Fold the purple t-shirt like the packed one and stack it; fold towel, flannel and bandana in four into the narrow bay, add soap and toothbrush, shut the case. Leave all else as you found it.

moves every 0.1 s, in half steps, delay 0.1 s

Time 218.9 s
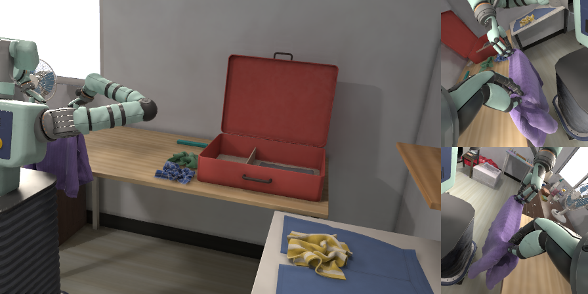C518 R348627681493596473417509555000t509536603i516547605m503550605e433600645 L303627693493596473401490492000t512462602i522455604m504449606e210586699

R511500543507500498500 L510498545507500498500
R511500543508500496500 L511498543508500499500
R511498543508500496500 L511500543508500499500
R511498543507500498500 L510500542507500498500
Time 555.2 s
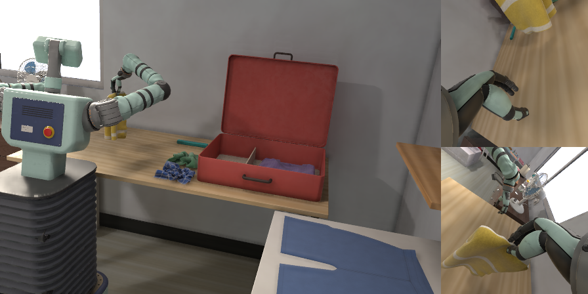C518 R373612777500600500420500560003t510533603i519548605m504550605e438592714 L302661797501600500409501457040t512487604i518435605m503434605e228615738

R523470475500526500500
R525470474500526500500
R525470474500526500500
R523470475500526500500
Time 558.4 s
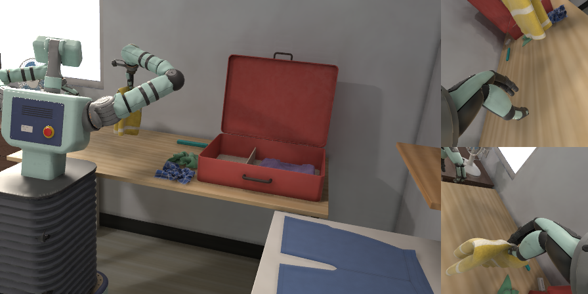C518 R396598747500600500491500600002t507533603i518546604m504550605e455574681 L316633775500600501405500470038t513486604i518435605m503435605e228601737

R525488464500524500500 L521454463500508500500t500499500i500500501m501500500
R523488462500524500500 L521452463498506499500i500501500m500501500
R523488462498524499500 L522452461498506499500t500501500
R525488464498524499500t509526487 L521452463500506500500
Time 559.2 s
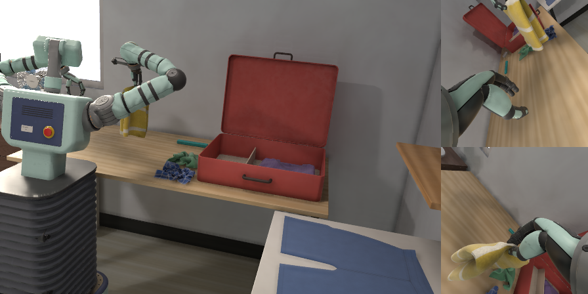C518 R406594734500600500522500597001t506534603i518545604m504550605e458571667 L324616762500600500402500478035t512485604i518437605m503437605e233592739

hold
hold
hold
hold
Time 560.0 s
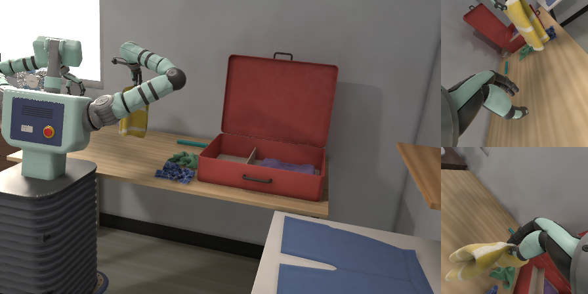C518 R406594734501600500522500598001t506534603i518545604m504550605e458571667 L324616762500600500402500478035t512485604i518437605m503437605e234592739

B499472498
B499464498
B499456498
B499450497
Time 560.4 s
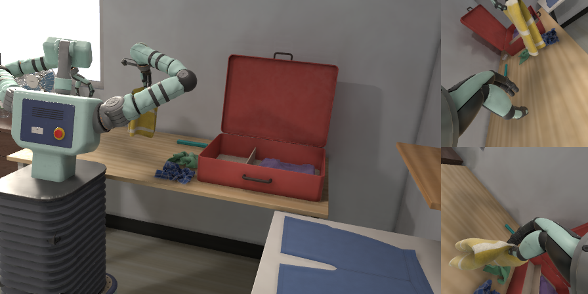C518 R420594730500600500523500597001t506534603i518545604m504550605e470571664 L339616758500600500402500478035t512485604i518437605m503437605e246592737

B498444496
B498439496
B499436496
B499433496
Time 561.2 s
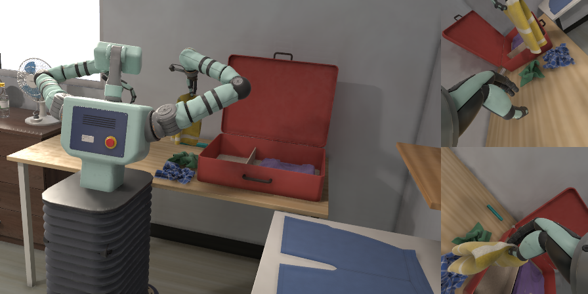C518 R477594714500600500525500597001t506534603i518545604m504550605e523571647 L396616744500600500402500481035t512485604i518437605m503437605e300592724

B499438496
B499443497
B499447497
B499454497
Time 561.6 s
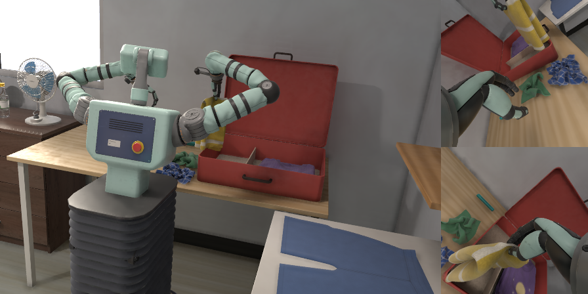C518 R504595705500600500526500597001t506534603i518545604m504550605e550571638 L423616736500600500402500482035t512485604i518437605m503437605e328592718

B499462498
B499470498
B499478499
B500486499
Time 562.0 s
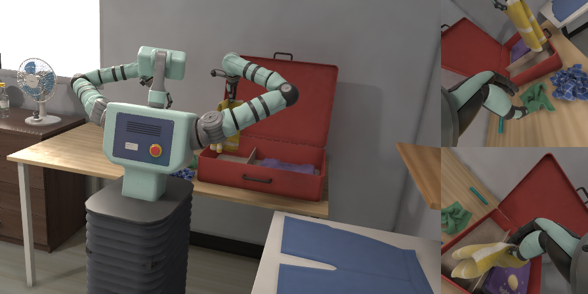C518 R519595700500600500527500596001t506534603i518545604m504550605e567571632 L439616731500600500402500482035t512485604i518437605m503437605e345592713

hold
hold
hold
hold
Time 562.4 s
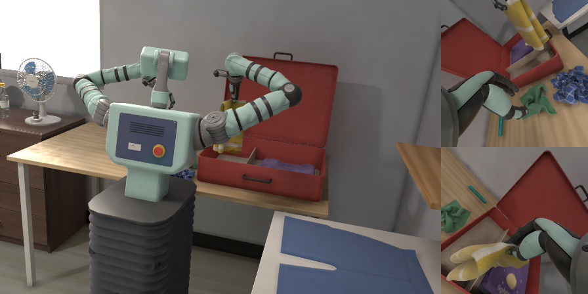C518 R521594700500600500527500596001t506534603i518545604m504550605e570571631 L441616731500600500402500483035t512485604i518437605m503437605e349592713

hold
hold
hold
hold
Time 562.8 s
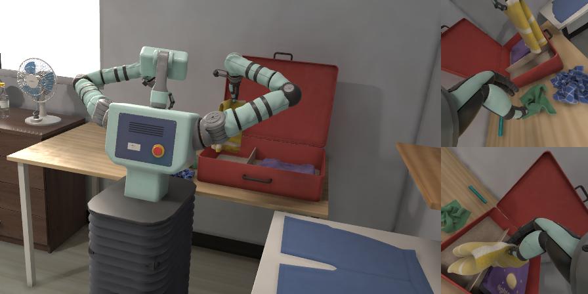C518 R521594700500600500527500596001t506534603i518545604m504550605e570571631 L441616731500600500402500483035t512485604i518437605m503437605e349592713

hold
hold
hold
hold
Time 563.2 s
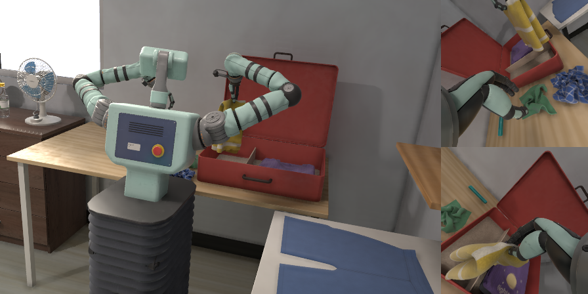C518 R521594700500600500527500596001t506534603i518545604m504550605e570571631 L441616731500600500402500483035t512485604i518437605m503437605e349592713

hold
hold
hold
hold
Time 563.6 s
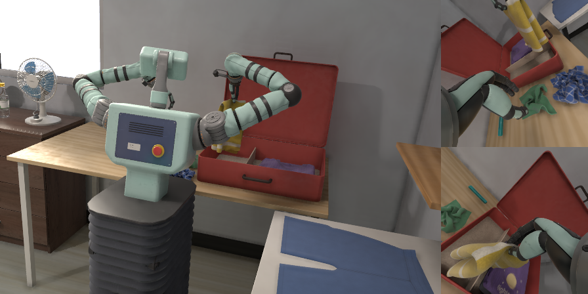C518 R521594700500600500527500596001t506534603i518545604m504550605e570571631 L441616731500600500402500483035t512485604i518437605m503437605e349592713

hold
hold
hold
hold
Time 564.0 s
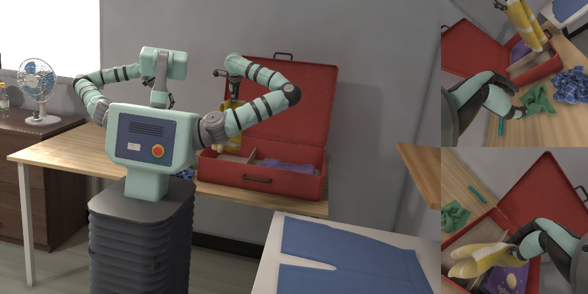C518 R521594700500600500527500596001t506534603i518545604m504550605e570571631 L441616731500600500402500483035t512485604i518437605m503437605e349592713

hold
hold
hold
hold
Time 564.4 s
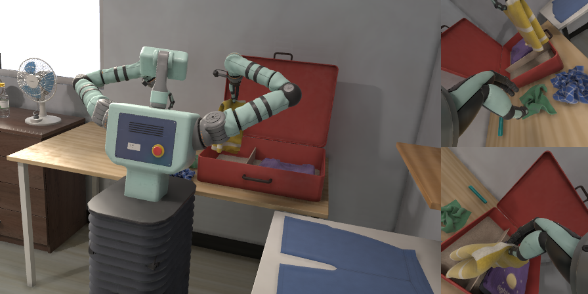C518 R521594700500600500527500596001t506534603i518545604m504550605e570571631 L441616731500600500402500483035t512485604i518437605m503437605e349592713

hold
hold
hold
hold
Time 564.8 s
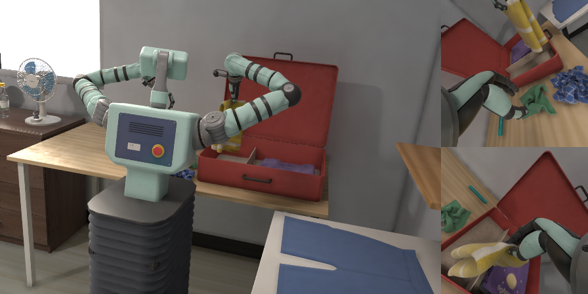C518 R521594700500600500527500596001t506534603i518545604m504550605e570571631 L441616731500600500402500483035t512485604i518437605m503437605e349592713

hold
hold
hold
hold
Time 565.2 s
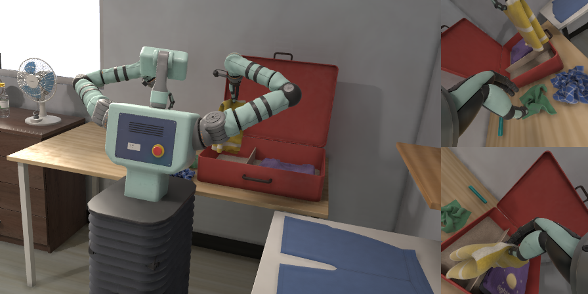C518 R521594700500600500527500596001t506534603i518545604m504550605e570571631 L441616731500600500402500483035t512485604i518437605m503437605e349592713

hold
hold
hold
hold
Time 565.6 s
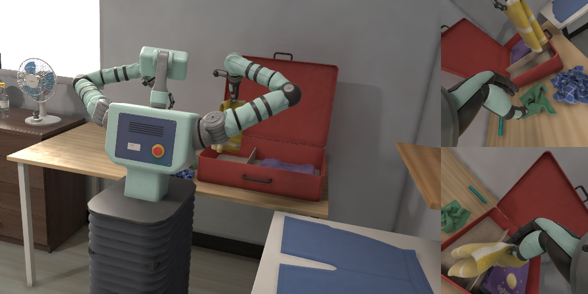C518 R521594700500600500527500596001t506534603i518545604m504550605e570571631 L441616731500600500402500483035t512485604i518437605m503437605e349592713

hold
hold
hold
hold
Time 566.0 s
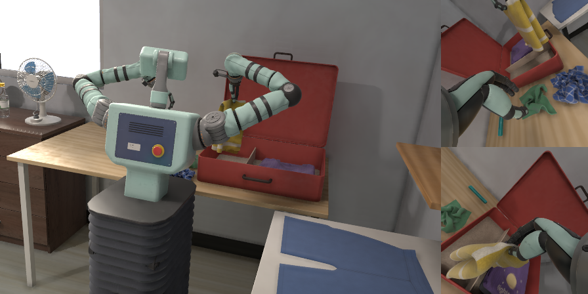C518 R521594700500600500527500596001t506534603i518545604m504550605e570571631 L441616731500600500402500483035t512485604i518437605m503437605e349592713

hold
hold
hold
hold
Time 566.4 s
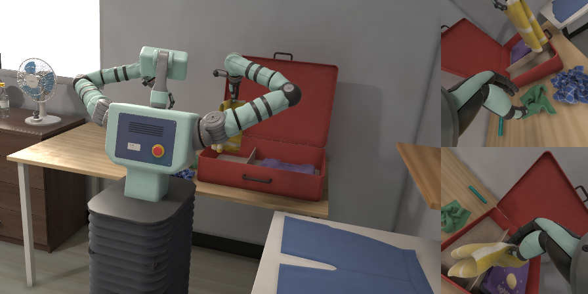C518 R521594700500600500527500596001t506534603i518545604m504550605e570571631 L441616731500600500402500483035t512485604i518437605m503437605e349592713

hold
hold
hold
hold
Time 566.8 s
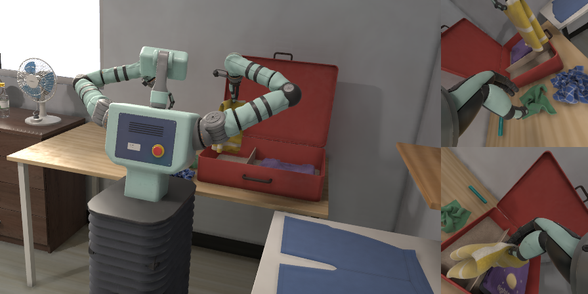C518 R521594700500600500527500596001t506534603i518545604m504550605e570571631 L441616731500600500402500483035t512485604i518437605m503437605e349592713

hold
hold
hold
hold
hold
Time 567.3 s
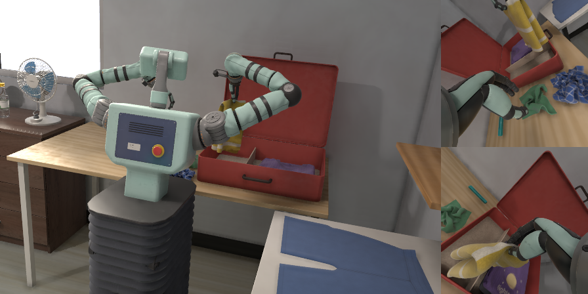C518 R521594700500600500527500596001t506534603i518545604m504550605e570571631 L441616731500600500402500483035t512485604i518437605m503437605e349592713

hold
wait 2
R496510502496504502500
R491524508493506502500
R488528511492508504500
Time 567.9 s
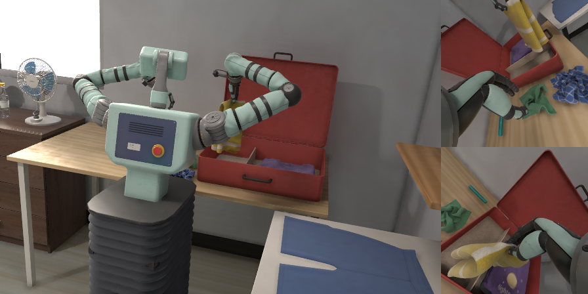C518 R521596700500600499528501596001t506534603i518545604m504550605e570571631 L441616731500600500402500483035t512485604i518437605m503437605e349592713

R488528508492508504500
R488528508493508502500
R488528508492508504500
R490528510492508504500
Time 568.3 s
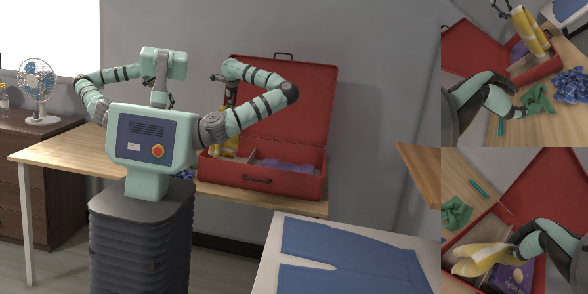C518 R518603702497600493534508594001t506534603i518545604m504550605e569571637 L441616731500600500402500483035t512485604i518437605m503437605e349592713

R491528508493508502500
R493528502493506502500
R497530497495504503500t510527487
R498530496495504503500
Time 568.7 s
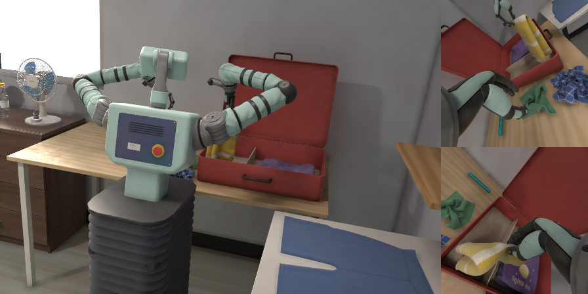C518 R516610704495599487539514591001t506533603i518544604m504550605e568571641 L441616731500600500402500483035t512485604i518437605m503437605e349592713

R498530496496504502500
R498530496496504502500m500489495
R498530496495504503500i499485493
R500530497495504503500
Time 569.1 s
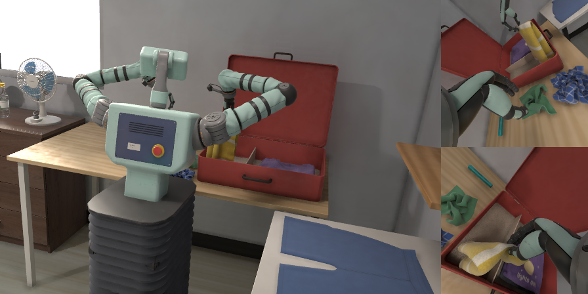C518 R516617704492598483541519589001t506534603i518544604m504550605e568573643 L441616731500600500402500483035t512485604i518437605m503437605e349592713

R500530497496502502500
R498530496496502502500
R498528496496504502500
R500516497
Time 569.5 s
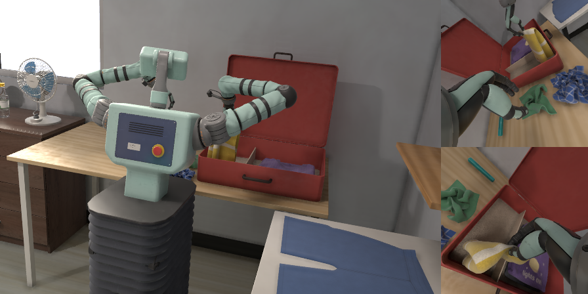C518 R516625703490597479542523588001t505533603i515544604m505550605e569576645 L441616731500600500402500483035t512485604i518437605m503437605e349592713

hold
hold
hold
hold
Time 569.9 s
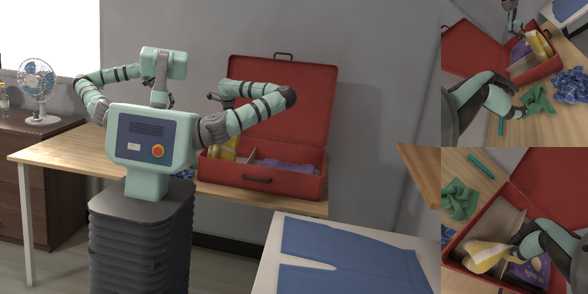C518 R516627703489597479544524587001t504533603i515544604m505550605e569576645 L441616731500600500402500483035t512485604i518437605m503437605e349592713

hold
hold
hold
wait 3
R503506515500498500500
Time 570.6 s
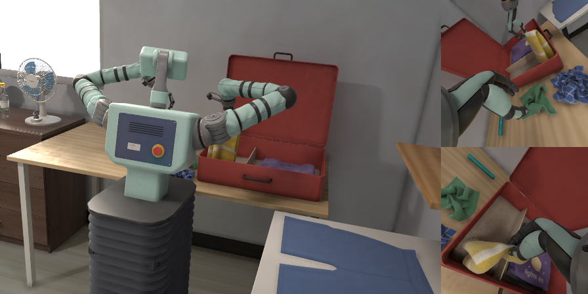C518 R516627703489597479544524587001t504533603i515544604m505550605e569576645 L441616731500600500402500483035t512485604i518437605m503437605e349592713

R509514533
R511518540500496500500
R511518540500496500500
R511516537500496500500
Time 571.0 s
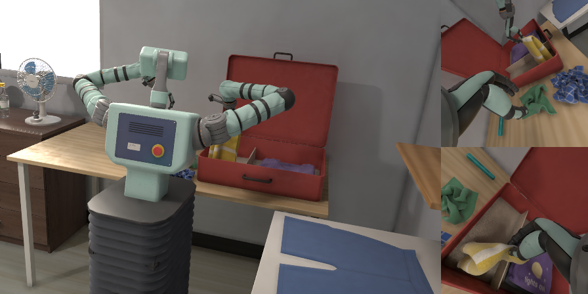C518 R518631711490597478541525588001t505533603i515544604m505550605e569579649 L441616731500600500402500483035t512485604i518437605m503437605e349592713

R511516537
R509516536502496501500
R509518536
R511518537503496500500
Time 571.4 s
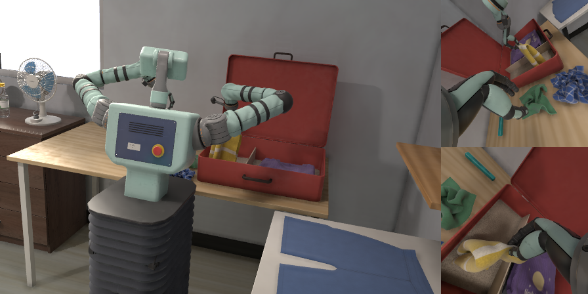C518 R520635720490597477539525589001t505533603i515544604m505550605e568582654 L441616731500600500402500483035t512485604i518437605m503437605e349592713

R511518537
R509522536501496498500
R509526533
R509528530503498500500
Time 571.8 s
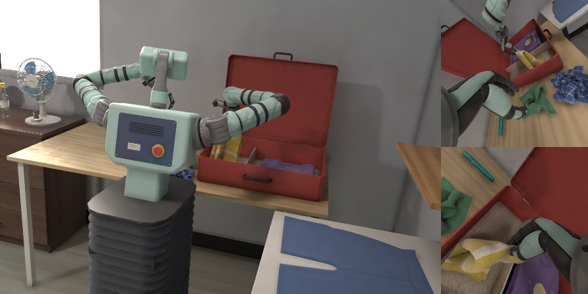C518 R522640728491597477537525590001t505533603i515544604m504550605e566587659 L441616731500600500402500483035t512485604i518437605m503437605e349592713

R509528530503496500500
R509528530503496500500
R507530532
R507528532503498500500
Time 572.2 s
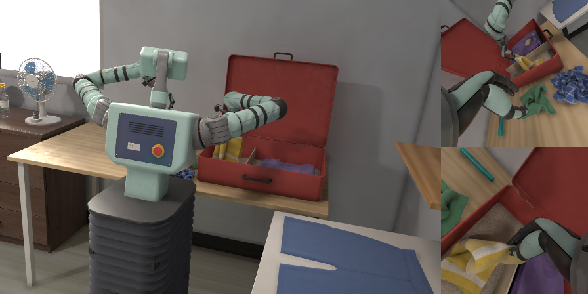C518 R524647736491597478534524591001t505533603i515544604m504550605e565592663 L441616731500600500402500483035t512485604i518437605m503437605e349592713

R509528530503496500500
R509528530503496500500
R509530530503496500500
R509530530
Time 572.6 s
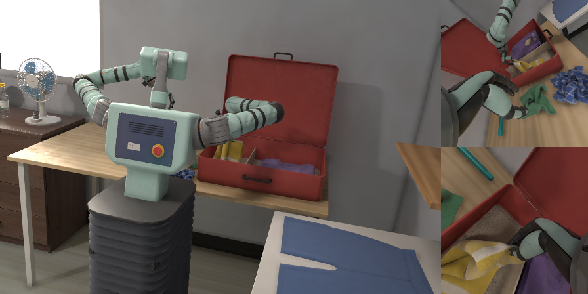C518 R526655744492597479532523592001t505533603i515544604m504550605e563597668 L441616731500600500402500483035t512485604i518437605m503437605e349592713

R509528530504498498500
R509528530503496497500
R507528532503496500500
R507528532503498500500
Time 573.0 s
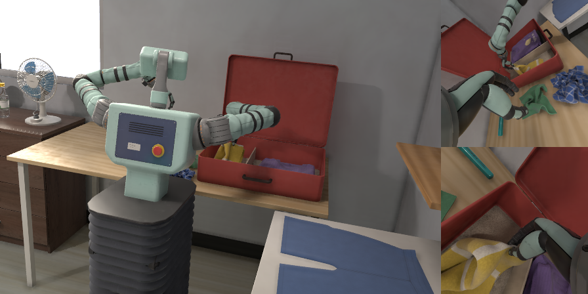C518 R528662751493598479530522593001t505533603i515544604m504550605e560603672 L441616731500600500402500483035t512485604i518437605m503437605e349592713

R509526530503498500500
R509526530504496498500
R509528530
R507528532503498500500
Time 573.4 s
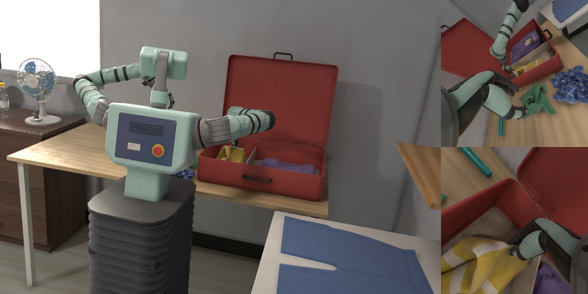C518 R530669759494598480528521594001t505533603i515544604m504550605e556608676 L441616731500600500402500483035t512485604i518437605m503437605e349592713

R509526533503498500500
R510526532504498498500
R509526530504498498500
R507526532504496498500
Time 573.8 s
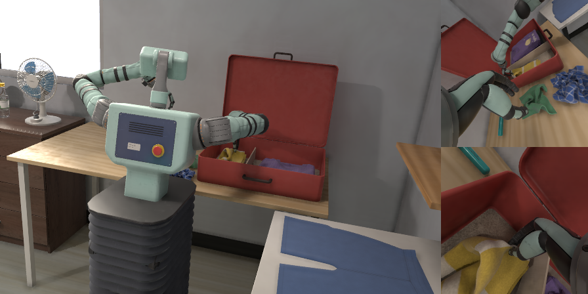C518 R532676767495598481527519594001t505533603i515544604m504550605e550614681 L441616731500600500402500483035t512485604i518437605m503437605e349592713

R507524529
R504514517
hold
hold
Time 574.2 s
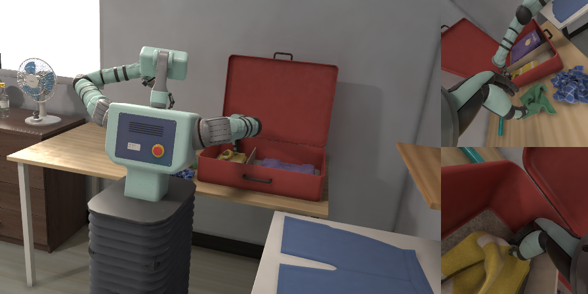C518 R534680772495598482525518595001t505533603i515544604m504550605e544619685 L441616731500600500402500483035t512485604i518437605m503437605e349592713

hold
R501502498503500500500
R503508503
R503510503502498501500
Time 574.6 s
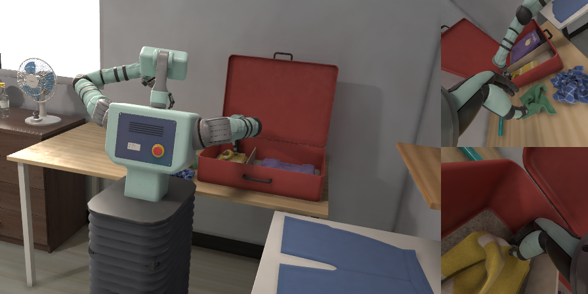C518 R534681772496599483525517595001t505533603i515544604m504550605e544619685 L441616731500600500402500483035t512485604i518437605m503437605e349592713

R502510501
hold
R500498497501500498500
hold
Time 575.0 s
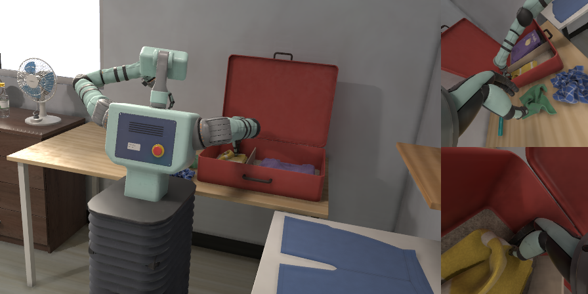C518 R534683773495599484524517596001t505533603i515544604m504550605e542621686 L441616731500600500402500483035t512485604i518437605m503437605e349592713

hold
R500498497503500500500t511525488i501487493
Rt509514495i501494497m499494497
R501498498503500500500t508500500i501503500m499499499
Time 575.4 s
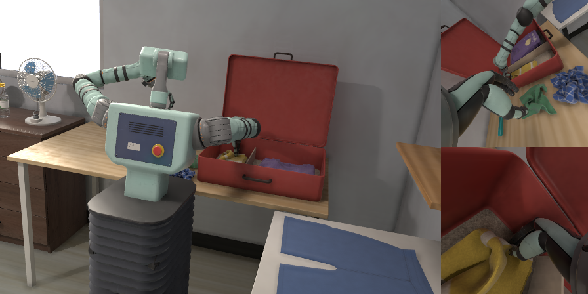C518 R534683773496599485525516596001t506533603i518544604m505550606e543621685 L441616731500600500402500483035t512485604i518437605m503437605e349592713

R501498498506500499500t507495501i499506501m499500499
Rt508491501i500509501m500503499
R500496497504500498500t507494501i500506501m500502500
R500496497504502498500t505491500i500509500m500506500
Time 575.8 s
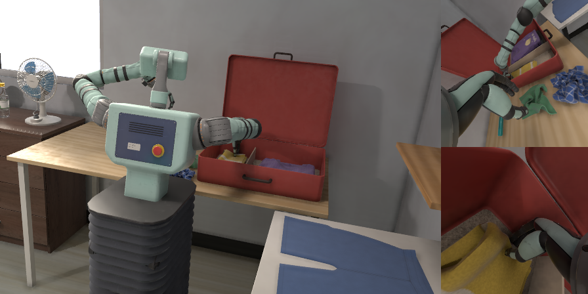C518 R535683774497599488525513596013t512527604i518552605m504552605e544621685 L441616731500600500402500483035t512485604i518437605m503437605e349592713

R500496497506502499500t504494500i500503500m500503500
R500496497506500499500t502491500i500504500m500505500
R501494498504500498500m500505500
R500484500504500498500t499494500m500506501
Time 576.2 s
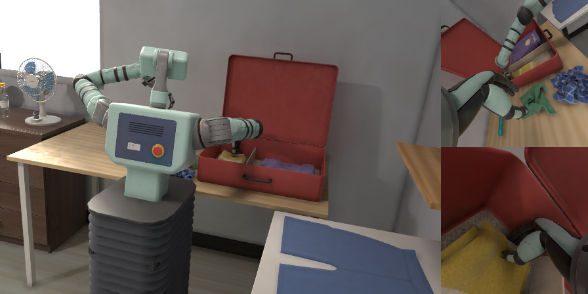C518 R535683774498600491525509596025t516519604i518558605m504555605e545621684 L441616731500600500402500483035t512485604i518437605m503437605e349592713

R500470500507500498500t499497500e506482499
R502464501508500499500t498502500m500507501
R502464501508500499500t498504500
R500466503507500498500t498504500m500507500
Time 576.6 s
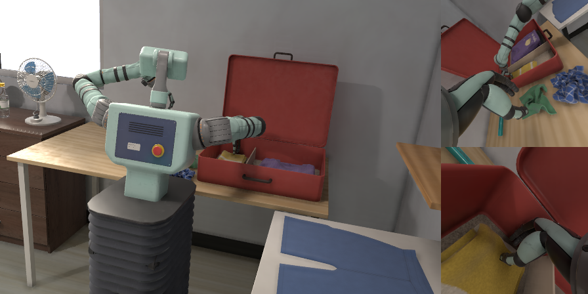C518 R535678774499600496526504597029t514516604i518559605m504557605e548618683 L441616731500600500402500483035t512485604i518437605m503437605e349592713

R502464501507500498500m499507500
R502458488m499508500
R505452475i500501500
R504450470m500502500
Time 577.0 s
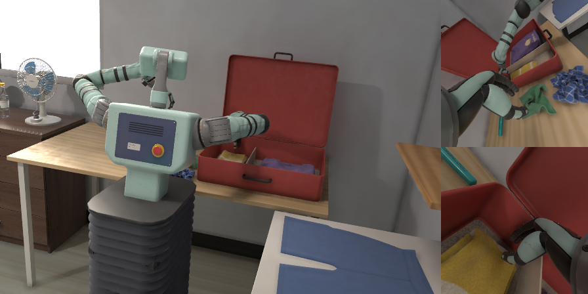C518 R535671773500600501526500597030t513519604i518559605m503563605e551614681 L441616731500600500402500483035t512485604i518437605m503437605e349592713

R504450467t500499500i500501500m501497500
R504452467i500501500
R504452467i500501500
R503450468t500499500
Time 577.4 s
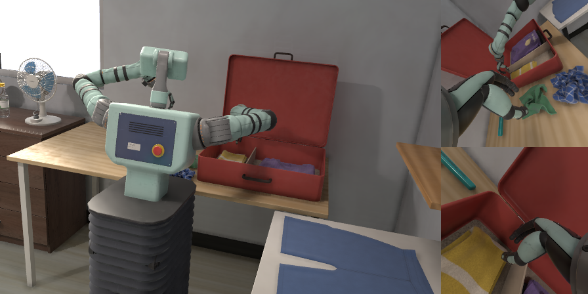C518 R536661767500600501526499597030t513519604i518560605m504562605e557608675 L441616731500600500402500483035t512485604i518437605m503437605e349592713

R502452466t500499500i500501500
R504456449498498499500
R503458427500496500500t500499500i500501500m500501500e535466451
R504460417499494502500
